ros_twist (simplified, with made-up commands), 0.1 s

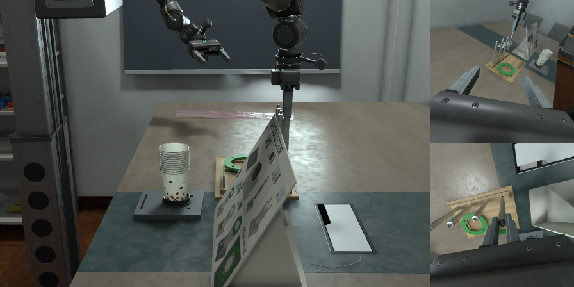R 597 -189 235, 0 0 -100, -7 -100 0, 15. L 427 324 284, 40 -86 -31, -91 -42 2, 88. Base. Camera 352 -1556 625, 4 94 -33, 100 -4 -1

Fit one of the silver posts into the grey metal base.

right_twist: {linear: {x: -0.051, y: 0.002, z: -0.002}, angular: {x: 0.00, y: 0.00, z: 0.18}}
right_gripper: {position: 0.000}
left_twist: {linear: {x: 0.000, y: 0.000, z: 0.000}, angular: {x: 0.00, y: 0.00, z: 0.00}}
left_gripper: {position: 0.088}
cmd_vel: {linear: {x: 0.000, y: 0.000}, angular: {z: 0.00}}
